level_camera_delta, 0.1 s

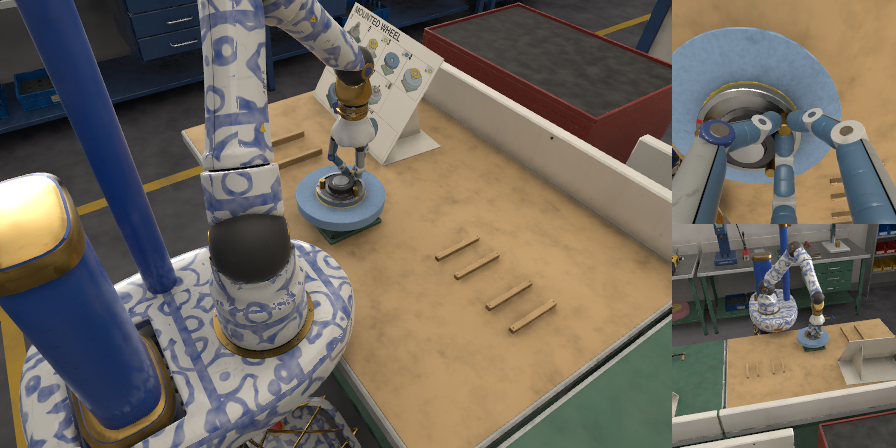R 36 652 835, 1 100 0, 99 -1 -15, 7, tips 0 -11 146, 10 6 146, -10 6 146. Base. Camera 759, 0 70 72, 100 0 0

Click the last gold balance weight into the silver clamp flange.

R500495500500500500501t500498500i501500500m499500500 B500500500
